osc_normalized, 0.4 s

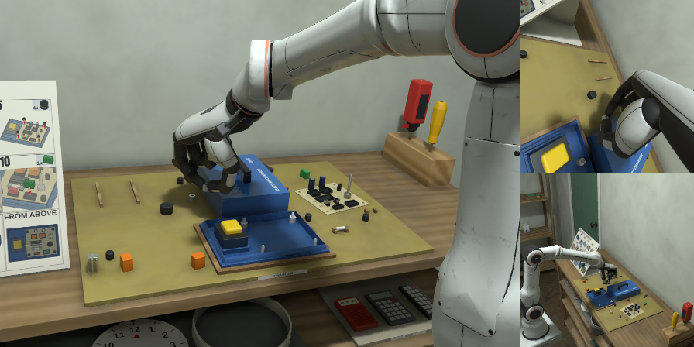R 644 -14 890, 9 -20 -98, 91 42 0, 0, tips 25 52 154, 26 80 157, 9 64 89, -14 61 80, -31 60 72. Base. Camera -108 389 1310, 75 -52 -41, -53 -84 9

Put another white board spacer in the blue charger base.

[-0.299, -0.048, 0.001, 0.004, 0.008, 0.528, 1.00, 0.000, 0.000, 0.000, 0.000, 0.000, 0.000, 0.000, 0.000, 0.000, 0.000, 0.000, 0.000, 0.000, 0.000, 0.000, 0.000, 0.000, 0.000]
